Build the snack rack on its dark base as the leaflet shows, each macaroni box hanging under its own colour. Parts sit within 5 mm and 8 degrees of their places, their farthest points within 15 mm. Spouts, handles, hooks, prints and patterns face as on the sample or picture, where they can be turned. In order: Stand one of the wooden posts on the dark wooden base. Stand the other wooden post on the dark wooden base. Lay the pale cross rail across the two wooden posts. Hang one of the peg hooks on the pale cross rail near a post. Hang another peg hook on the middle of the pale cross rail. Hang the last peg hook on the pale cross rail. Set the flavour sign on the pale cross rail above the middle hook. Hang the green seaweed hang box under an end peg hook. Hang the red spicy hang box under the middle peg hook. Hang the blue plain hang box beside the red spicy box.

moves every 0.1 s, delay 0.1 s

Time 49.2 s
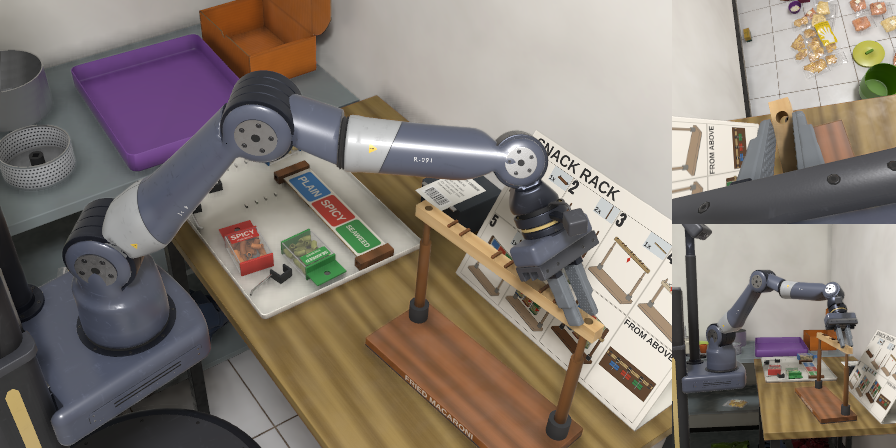C542 R584716440541576450423500437019e476661481

R499515500
R499518500502500502500
R499518499503500503500
R499518499
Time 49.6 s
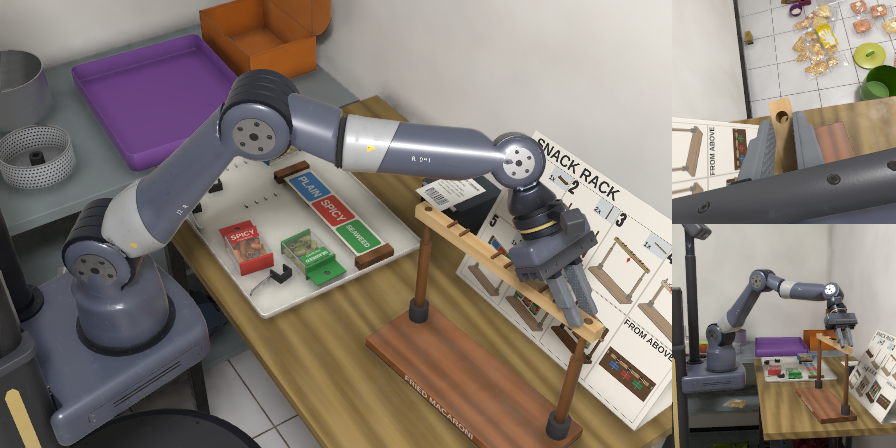C542 R583716440542575449422501437020e476661481

hold
hold
R499507500
R499498499
R498496498503501502500
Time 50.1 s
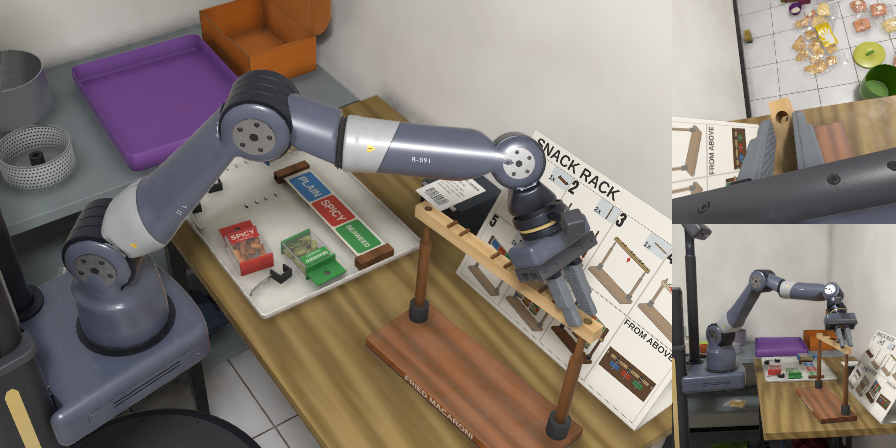C542 R583716440541576450422500437020e476661481

R497495496502502500500
hold
hold
hold
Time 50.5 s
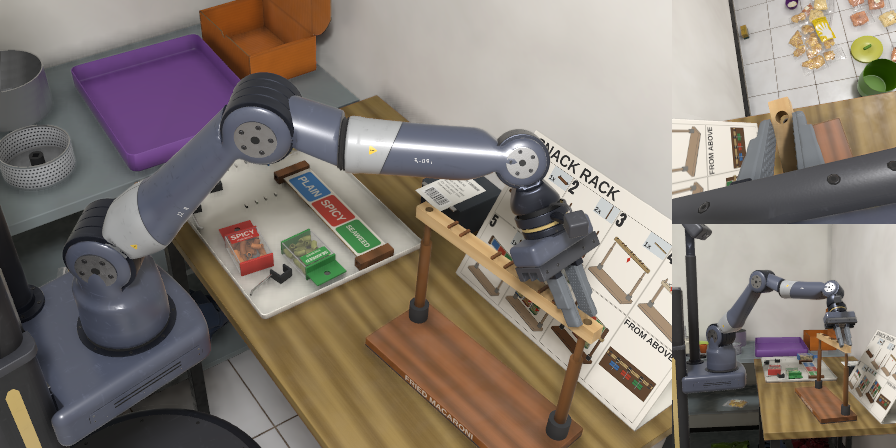C542 R583715439539578451422501438019e476662480

R499501501501500500500
R498504501502500500500
R498505501503500501500
R499505500502500501500
R499506500501500501500
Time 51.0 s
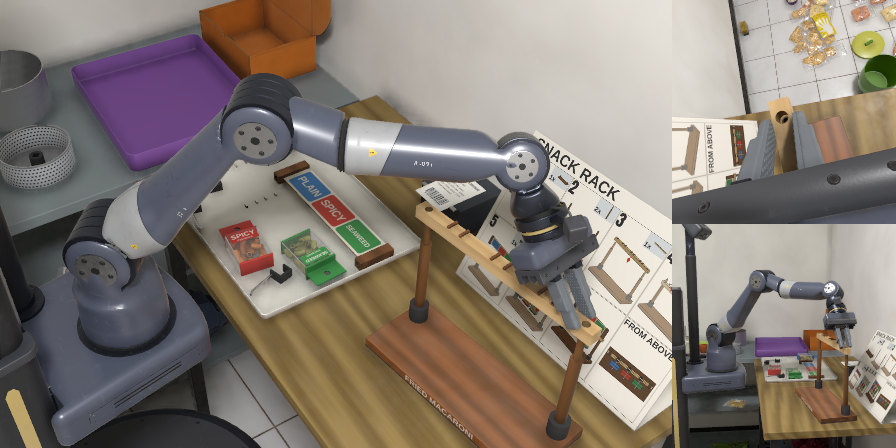C542 R583717439539579453422502438019e476662480

R499506500
R499509500501500501500
R499510500502500502500
hold
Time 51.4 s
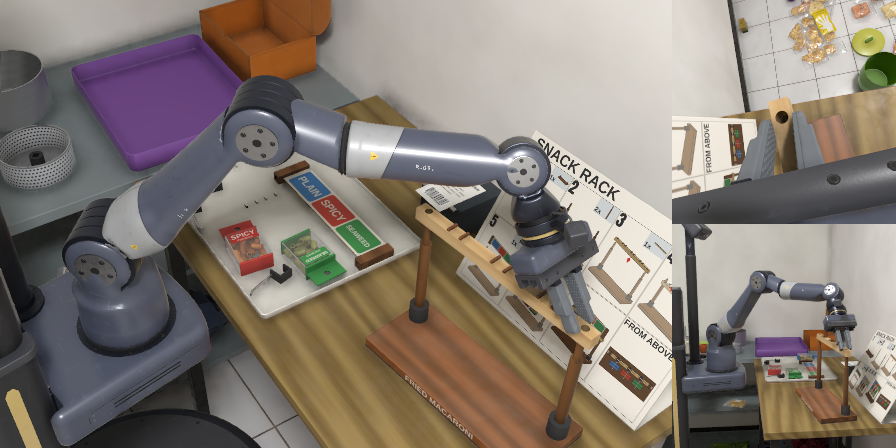C542 R583719439538580454422502438019e477663480

R499505500
hold
hold
R500506501501500499500
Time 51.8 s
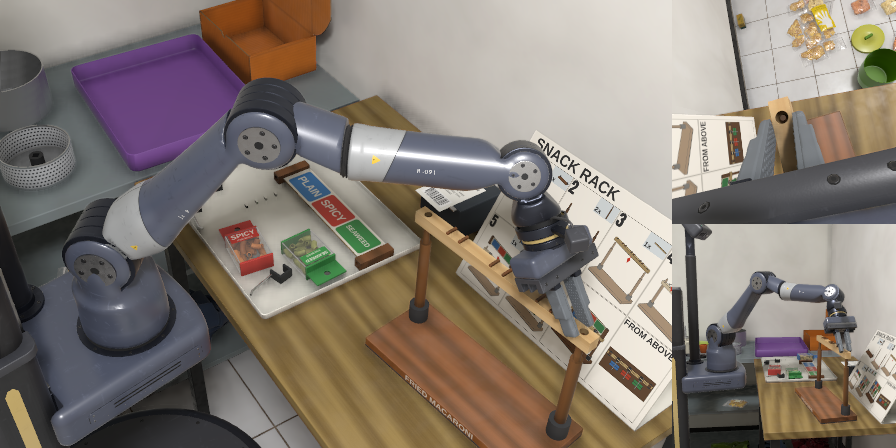C542 R583721439537581455422502438019e477663479

R500510501501499499500
R501513501500499499500
R501513501
R500506501499499499500
